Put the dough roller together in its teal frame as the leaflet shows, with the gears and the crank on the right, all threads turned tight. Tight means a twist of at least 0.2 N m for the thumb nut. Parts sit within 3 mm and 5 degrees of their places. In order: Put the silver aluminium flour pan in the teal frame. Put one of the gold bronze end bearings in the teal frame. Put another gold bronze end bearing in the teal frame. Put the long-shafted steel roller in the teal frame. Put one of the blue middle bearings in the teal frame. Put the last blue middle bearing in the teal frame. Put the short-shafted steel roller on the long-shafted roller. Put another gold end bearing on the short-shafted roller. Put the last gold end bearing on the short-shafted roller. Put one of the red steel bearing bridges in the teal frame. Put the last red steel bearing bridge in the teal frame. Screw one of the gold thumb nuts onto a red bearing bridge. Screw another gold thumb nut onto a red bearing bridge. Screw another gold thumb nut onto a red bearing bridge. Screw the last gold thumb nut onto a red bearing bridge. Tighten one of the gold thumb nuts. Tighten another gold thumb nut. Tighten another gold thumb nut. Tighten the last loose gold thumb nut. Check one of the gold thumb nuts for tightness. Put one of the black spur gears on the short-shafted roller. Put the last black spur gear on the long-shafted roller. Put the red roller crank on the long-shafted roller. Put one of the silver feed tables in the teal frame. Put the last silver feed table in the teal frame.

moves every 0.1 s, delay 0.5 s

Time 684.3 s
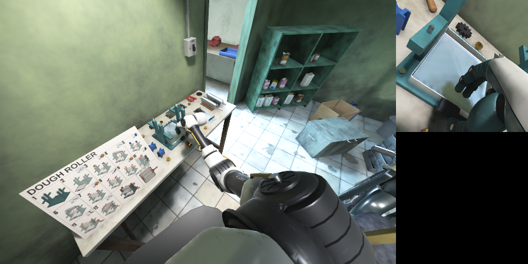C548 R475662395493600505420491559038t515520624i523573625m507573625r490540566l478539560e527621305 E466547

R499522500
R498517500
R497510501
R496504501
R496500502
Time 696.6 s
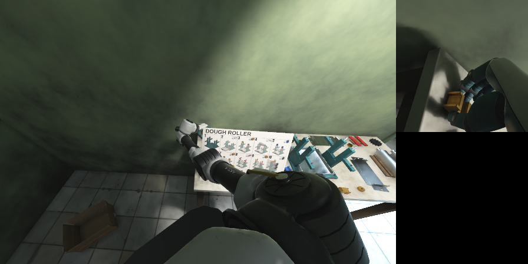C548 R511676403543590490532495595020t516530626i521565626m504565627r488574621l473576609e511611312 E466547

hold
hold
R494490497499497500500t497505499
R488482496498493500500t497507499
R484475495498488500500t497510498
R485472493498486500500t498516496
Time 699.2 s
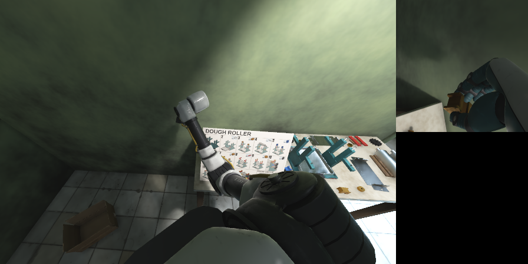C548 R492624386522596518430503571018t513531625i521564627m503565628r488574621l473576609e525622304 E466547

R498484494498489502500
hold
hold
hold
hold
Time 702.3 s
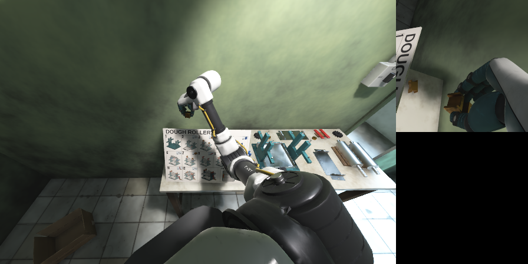C548 R488607379507598518406500535018t513531625i521564627m503565628r488574621l473576609e534613315 E466547

B473461488
B473461489
B474462489
B474462488
B475463489
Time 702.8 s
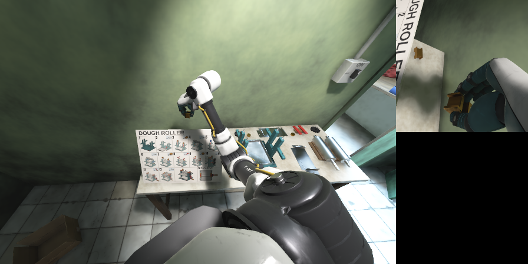C548 R488607379507598518406500535018t513531625i521564627m503565628r488574621l473576609e533613315 E466547

B476465490
B477467490
B479468490
B480470491
B481472491
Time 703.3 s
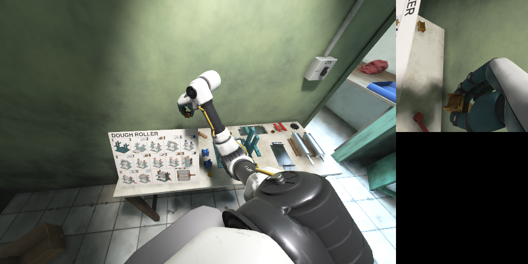C548 R488607379507598518406500535018t513531625i521564627m503565628r488574621l473576609e533613315 E466547

B483475492
B484477493
B486479494
B488482495
B490485495
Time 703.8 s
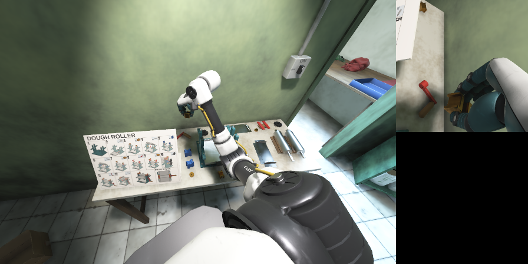C548 R488607379507598518406500535018t513531625i521564627m503565628r488574621l473576609e534614315 E466547

B492488496
B494491497
B496494499
hold
hold
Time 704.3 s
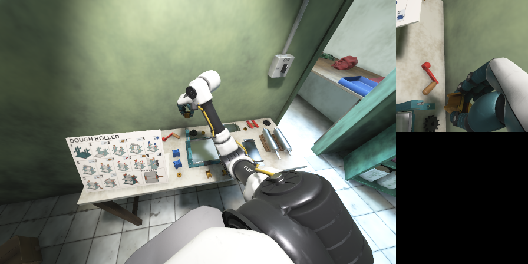C548 R488607379507598518406500535018t513531625i521564627m503565628r488574621l473576609e534614315 E466547

hold
R495504490503494501500
R492511482507488502500
R491515478509485502500
R491515480509485503500
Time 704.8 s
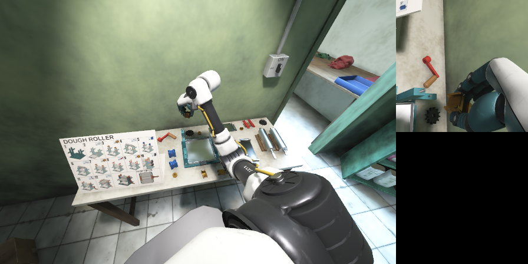C548 R487607379507598518406500535018t513531625i521564627m503565628r488574621l473576609e535614315 E466547

R492516483508485503500
R492518484508484503500
R493520486508484502500
R494522488508486502500
R497524492506490502500
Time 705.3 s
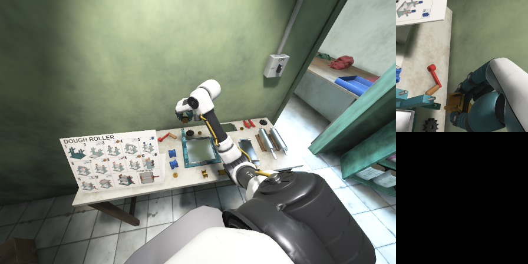C548 R485612373501596528402495519018t513531625i521564627m503565628r488574621l473576609e540618310 E466547

R499522495503495501500
R499514498501498500500
hold
hold
hold
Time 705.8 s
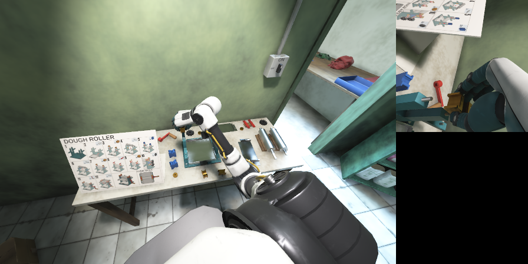C548 R481623367488591540401490491018t513531625i521564627m503565628r488574621l473576609e548623300 E466547

R500499499
R501501499500500501500
R502503499
R501503499
R499502499
R498502499
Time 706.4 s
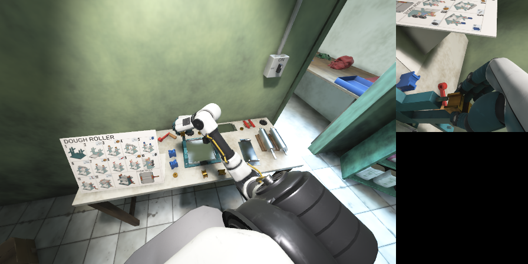C548 R481628367486590541401490488018t513531625i521564627m503565628r488574622l473576609e550625297 E466547

R498502499
R499502499
R500503499
R499498499
R499498500
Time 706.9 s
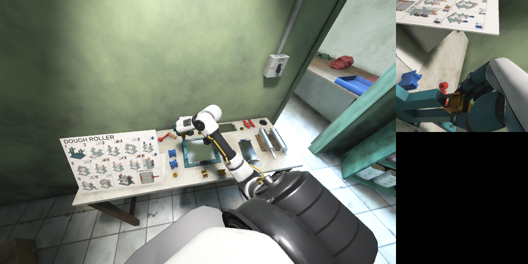C548 R481630367485590541401489488018t513531625i521564627m503565628r488574621l473576609e552625296 E466547

hold
hold
hold
hold
R500499499
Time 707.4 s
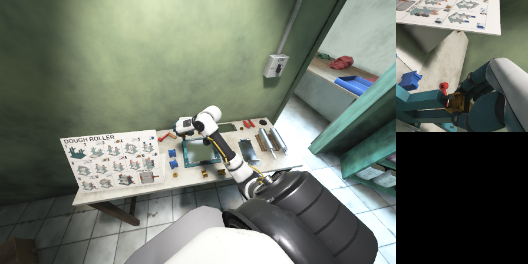C547 R481631367485590541401489488018t512531625i521564627m503566628r488574621l473576609e552625296 E466547

R501498499500501502500
R501497499500502503500
R500498499500502502500
R499499499
R499500498
hold
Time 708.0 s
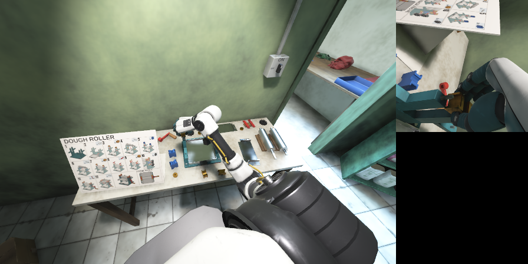C548 R481631367485590541401489488018t512531625i521564628m503566628r488574621l473576609e552625296 E466547

R500499499
hold
R500499499
hold
R500500499
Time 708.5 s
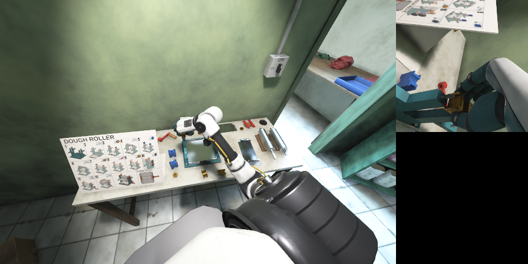C548 R481631367484590541401486491019t512531625i521564628m503566628r488574621l473576609e554625295 E466547

R499501499
R499501499
R499501499
R499501499
R499501499
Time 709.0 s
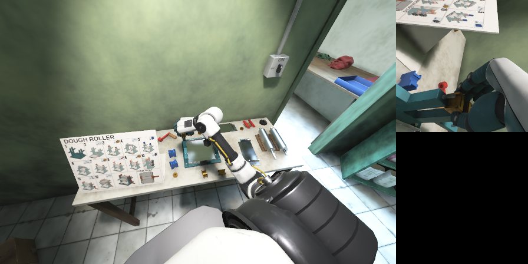C548 R482631367484590541401486491018t512531625i521564628m503566628r488574621l473576609e555625295 E466547

hold
R499499499
hold
hold
hold
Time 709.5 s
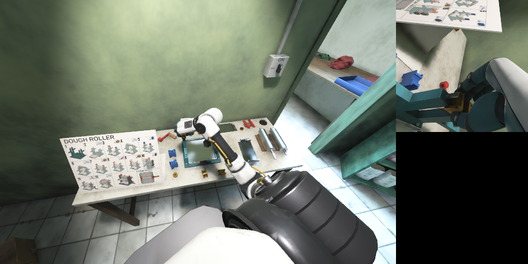C548 R482633367484590541401486491018t512531625i521564628m503566628r488574622l473576609e554626294 E466547

R499510499
R499522499501500500500
R499529500
R500529500
R499524500
R499518500
R499509499
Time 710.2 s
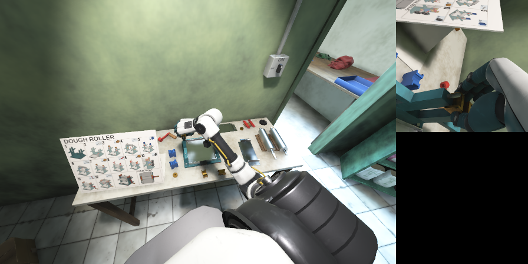C548 R481634367484590541401486491018t512531625i521564628m503566628r488574621l473576609e554626293 E466547

hold
R500502500
hold
hold
R500502500t500502499i500496499m500496498
